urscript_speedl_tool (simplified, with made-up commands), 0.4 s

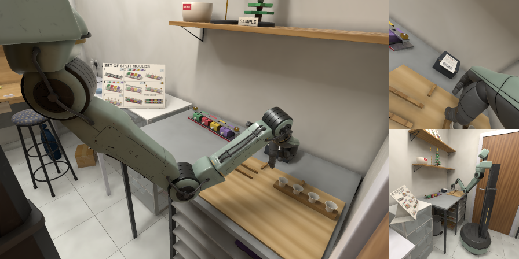R 341 498 670, 3 100 3, 74 -4 67, 23, tips 20 27 148, 20 86 150, 8 52 89, -13 48 79. Base. Camera 594, 2 48 88, 100 -3 0

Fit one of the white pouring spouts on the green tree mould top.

speedl(in_tool([-0.129, -0.059, 0.006, -0.03, -0.01, -0.15]), a=5)
rq_move(201)
set_thumb([-0.001, -0.004, 0.001])
set_index([-0.001, 0.002, 0.001])
set_middle([0.000, -0.001, 0.000])
set_ring([0.000, 0.003, 0.002])
set_base([0.000, 0.000, 0.000])
